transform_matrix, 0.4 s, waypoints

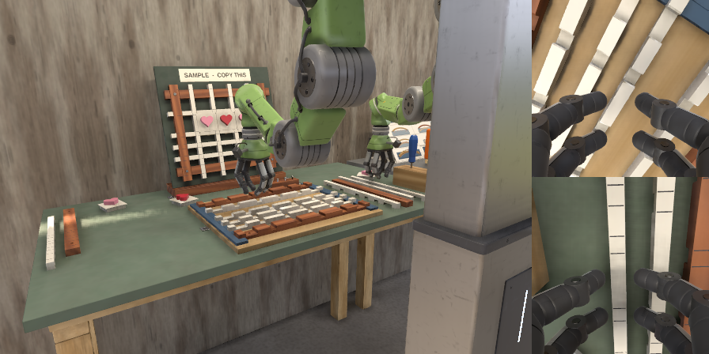R 501 -408 896, -1 0 -100, 1 100 0, 23, tips 18 -20 146, 18 19 147, -18 19 147, -18 -19 147. L 472 138 934, 0 -1 -100, 89 46 0, 22, tips 18 19 146, 18 -19 146, -18 -19 146, -18 19 146. Base. Camera -398 591 1210, 85 -48 -24, -50 -87 -3
right matrix: -1.000 0.005 -0.006 0.501 0.005 1.000 0.001 -0.408 0.006 0.001 -1.000 0.896; gripper: 0.023; thumb: 0.018 -0.020 0.146; index: 0.018 0.019 0.147; middle: -0.018 0.019 0.147; ring: -0.018 -0.019 0.147
left matrix: -0.463 0.886 0.001 0.472 0.886 0.463 -0.005 0.138 -0.005 -0.001 -1.000 0.934; gripper: 0.022; thumb: 0.018 0.019 0.146; index: 0.018 -0.019 0.146; middle: -0.018 -0.019 0.146; ring: -0.018 0.019 0.146
base: 0.000 0.000 0.000

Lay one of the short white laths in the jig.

right matrix: -1.000 0.006 -0.004 0.501 0.006 1.000 -0.001 -0.407 0.004 -0.001 -1.000 0.895; thumb: 0.018 -0.020 0.147
left matrix: -0.895 0.447 -0.006 0.471 0.447 0.895 0.000 0.240 0.006 -0.003 -1.000 0.953
